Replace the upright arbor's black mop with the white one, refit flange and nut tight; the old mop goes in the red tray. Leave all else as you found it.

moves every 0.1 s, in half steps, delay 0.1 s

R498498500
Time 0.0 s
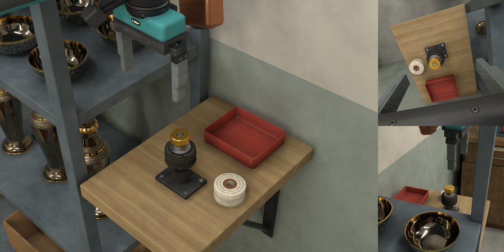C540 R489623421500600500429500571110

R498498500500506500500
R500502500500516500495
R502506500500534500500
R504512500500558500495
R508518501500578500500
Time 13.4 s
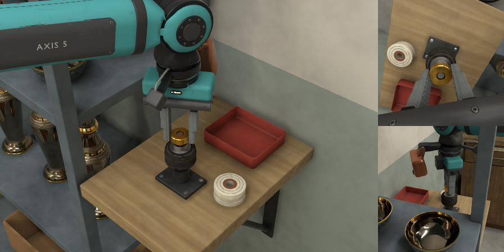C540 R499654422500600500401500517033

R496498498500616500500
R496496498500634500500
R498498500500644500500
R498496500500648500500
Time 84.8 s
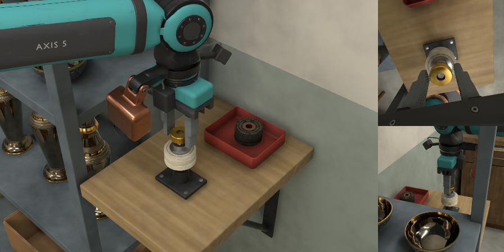C540 R499653422500600500577500436041

R498498500500356498500
R496498500500352498500
R496498500500350498500
R498496500500352500500
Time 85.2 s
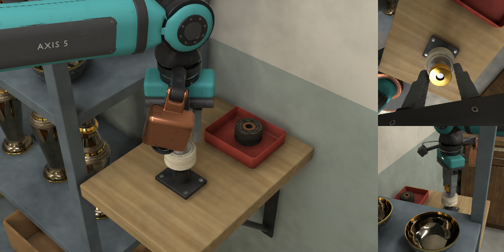C540 R499653422500600500600500508041

R498498500500352500500
R498498500500352500500
R496498500500352498500
R498496500500352498500
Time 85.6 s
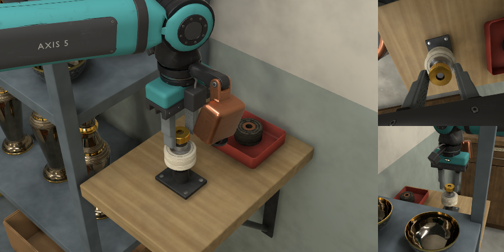C540 R499653422499600500562500579041

R498496500500352498500
R498498500500350500500
R498498500500350500500
R498498498500350500500
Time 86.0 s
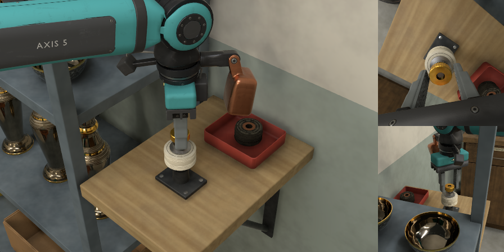C540 R499653422500600500483500599041

R498498498502352500500
R498496498502358500500
R498498500502382500500
R498498500500420500485
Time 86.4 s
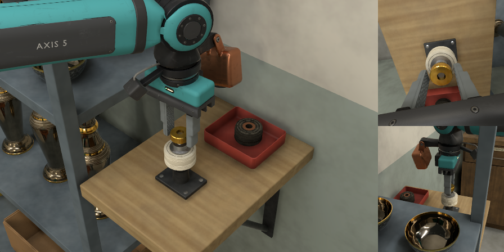C540 R499653422500600500416500554041

R498498500500486500500
R498498500500550500500
R498498500500604500500
R498498500500632500500
